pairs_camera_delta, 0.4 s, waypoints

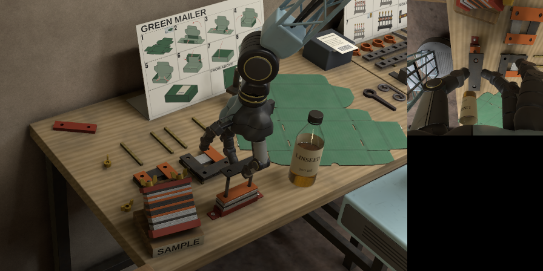R 82 62 1431, -10 77 63, -59 -55 59, 23, tips 0 -24 175, 30 95 176, 0 22 178, -30 96 176. Base. Camera 1030, 8 -80 -60

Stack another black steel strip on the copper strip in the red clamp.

position x=-5 y=+42 z=+33 rotation rx=-0.3 ry=+0.3 rz=+0.4 grip=-14 thumb thumb_x=+0 thumb_y=+27 thumb_z=-12 index index_x=+0 index_y=+0 index_z=+0 middle middle_x=+0 middle_y=-42 middle_z=-22 ring ring_x=+0 ring_y=+0 ring_z=+0 | base forward=+0 left=+0 turn_left=+0.0
